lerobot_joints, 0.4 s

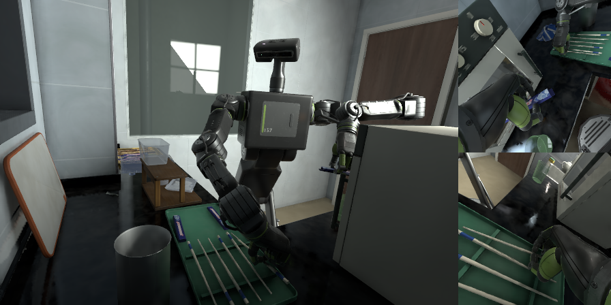R joints 64 19 -55 36 93 -93 -93, 545 -177 821, -12 -3 -99, -26 96 1, 0, tips 18 37 106, 20 53 108, 6 43 66, -10 40 59, -21 40 54. L joints 105 52 -101 139 65 -66 80, 368 101 1004, -9 -12 -99, -96 29 5, 8, tips 18 -30 107, 18 -63 108, 6 -44 67, -10 -42 58, -21 -41 53. Torso joints 422. Base. Camera 1013 -373 1214, -96 18 -23, 16 98 7
{"right_j1.pos": 64.0, "right_j2.pos": 19.1, "right_j3.pos": -55.5, "right_j4.pos": 35.7, "right_j5.pos": 92.5, "right_j6.pos": -93.2, "right_j7.pos": -93.1, "right_grip.pos": 0, "right_thumb_x.pos": 17.7, "right_thumb_y.pos": 37.0, "right_thumb_z.pos": 106.2, "right_index_x.pos": 20.3, "right_index_y.pos": 52.7, "right_index_z.pos": 108.2, "right_middle_x.pos": 6.4, "right_middle_y.pos": 43.3, "right_middle_z.pos": 66.3, "right_ring_x.pos": -9.6, "right_ring_y.pos": 40.2, "right_ring_z.pos": 59.1, "right_little_x.pos": -21.2, "right_little_y.pos": 39.8, "right_little_z.pos": 53.6, "left_j1.pos": 105.1, "left_j2.pos": 52.3, "left_j3.pos": -101.3, "left_j4.pos": 138.9, "left_j5.pos": 64.8, "left_j6.pos": -66.3, "left_j7.pos": 80.2, "left_grip.pos": 9, "left_thumb_x.pos": 17.9, "left_thumb_y.pos": -30.3, "left_thumb_z.pos": 106.7, "left_index_x.pos": 18.3, "left_index_y.pos": -62.7, "left_index_z.pos": 108.3, "left_middle_x.pos": 6.5, "left_middle_y.pos": -44.3, "left_middle_z.pos": 66.8, "left_ring_x.pos": -10.1, "left_ring_y.pos": -42.2, "left_ring_z.pos": 58.5, "left_little_x.pos": -21.3, "left_little_y.pos": -40.8, "left_little_z.pos": 53.3, "t1.pos": 422.0, "forward.pos": 0.0, "left.pos": 0.0, "turn_left.pos": 0.0}

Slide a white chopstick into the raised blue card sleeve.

{"right_j1.pos": 66.7, "right_j2.pos": 26.0, "right_j3.pos": -54.5, "right_j4.pos": 49.8, "right_j5.pos": 96.7, "right_j6.pos": -94.4, "right_j7.pos": -72.6, "right_grip.pos": 0, "right_thumb_x.pos": 18.6, "right_thumb_y.pos": 43.3, "right_thumb_z.pos": 103.1, "right_index_x.pos": 20.6, "right_index_y.pos": 46.7, "right_index_z.pos": 104.7, "right_middle_x.pos": 6.4, "right_middle_y.pos": 43.3, "right_middle_z.pos": 63.3, "right_ring_x.pos": -9.6, "right_ring_y.pos": 41.1, "right_ring_z.pos": 57.7, "right_little_x.pos": -21.2, "right_little_y.pos": 40.8, "right_little_z.pos": 51.6, "left_j1.pos": 105.2, "left_j2.pos": 52.3, "left_j3.pos": -101.3, "left_j4.pos": 139.0, "left_j5.pos": 64.9, "left_j6.pos": -66.4, "left_j7.pos": 80.3, "left_grip.pos": 5, "left_thumb_x.pos": 17.9, "left_thumb_y.pos": -32.8, "left_thumb_z.pos": 105.2, "left_index_x.pos": 18.7, "left_index_y.pos": -59.0, "left_index_z.pos": 106.6, "left_middle_x.pos": 6.5, "left_middle_y.pos": -44.2, "left_middle_z.pos": 66.2, "left_ring_x.pos": -10.2, "left_ring_y.pos": -42.2, "left_ring_z.pos": 57.8, "left_little_x.pos": -20.8, "left_little_y.pos": -40.8, "left_little_z.pos": 53.5, "t1.pos": 421.6, "forward.pos": 0.0, "left.pos": 0.0, "turn_left.pos": 0.0}
